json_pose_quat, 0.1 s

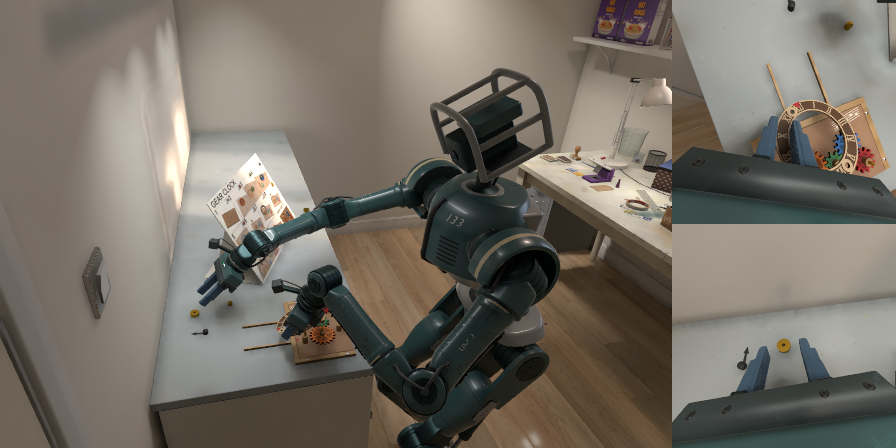R 729 -135 60, 75 10 -66, 14 -99 1, 42. L 516 53 65, 37 -28 -88, -53 -85 5, 18. Base. Camera 595 893 836, -19 -85 -49, -98 21 2
{"right": {"position": [0.729, -0.135, 0.060], "rotation": [0.024, -0.908, -0.066, -0.413], "gripper": 0.042}, "left": {"position": [0.516, 0.053, 0.065], "rotation": [0.090, 0.935, -0.260, 0.223], "gripper": 0.018}, "base": [0.000, 0.000, 0.000]}

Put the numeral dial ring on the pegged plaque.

{"left": {"position": [0.511, 0.054, 0.073], "rotation": [0.107, 0.914, -0.278, 0.276], "gripper": 0.000}}
